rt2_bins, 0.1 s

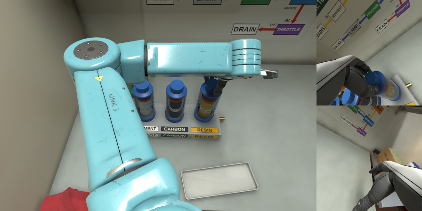R 460 -106 258, 0 0 -100, 100 0 0, 96, tips 15 -12 123, 21 106 124, 4 106 125. L 490 329 220, 0 0 -100, -77 -64 0, 36, tips 16 -22 124, 21 -74 125, 4 -72 124. Base. Camera 71 256 671, 48 32 -82, 53 -85 -2

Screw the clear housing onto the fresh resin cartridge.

0 128 128 128 128 128 128 0 128 128 128 128 128 128 128 128 128 128 128 128 127 130 87 201 127 131 130 128 126 129 128 127 128 128 128 128
